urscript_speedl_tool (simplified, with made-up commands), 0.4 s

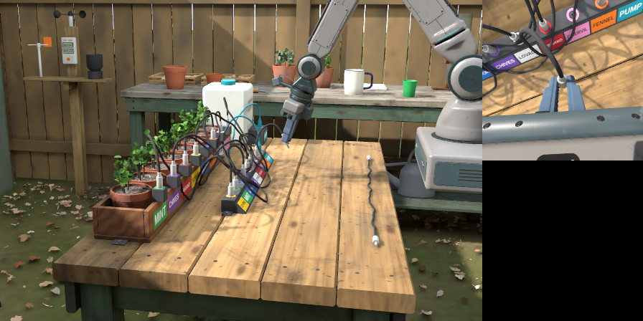R 137 359 1661, -27 95 15, 47 0 88, 12. Base. Camera 487, 0 25 97, 100 -1 0

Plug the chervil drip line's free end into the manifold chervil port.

speedl(in_tool([0.133, 0.064, 0.055, 0.12, 0.68, -0.21]), a=5)
rq_move(255)
set_base([0.000, 0.000, 0.000])
